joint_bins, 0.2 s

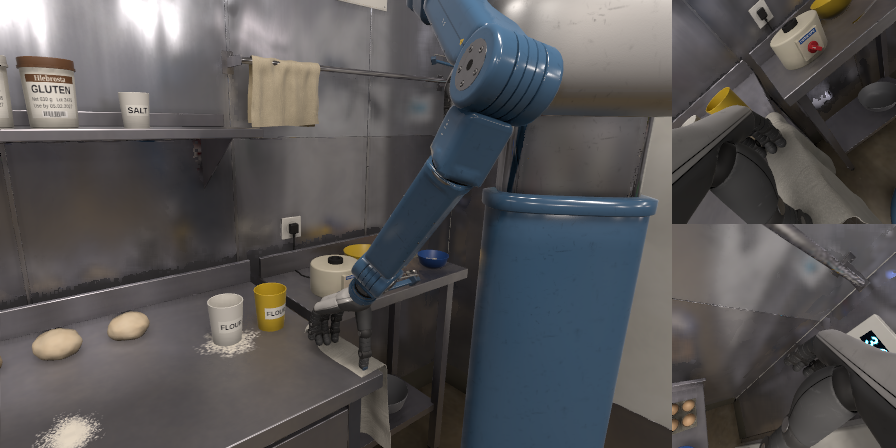R joints 74 12 -75 92 -141 91 -108, 781 105 1455, 0 0 -100, 100 0 0, 136, tips 21 -15 175, 30 148 177, 6 149 178, -18 150 173, -40 147 146. L joints -63 -10 22 98 135 1 -109, -44 418 902, 0 1 -100, -75 -66 -1, 111, tips 21 0 177, 30 -132 178, 6 -133 178, -17 -133 172, -39 -135 152. Torso joints 845. Camera -953 330 1446, 96 13 -24, 13 -99 1

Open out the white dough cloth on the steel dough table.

128 128 128 128 128 128 128 255 128 128 128 128 128 128 128 128 128 128 128 128 128 128 128 128 128 128 128 128 128 128 200 128 128 128 128 128 129 128 128 128 128 128 128 128 128 128 128
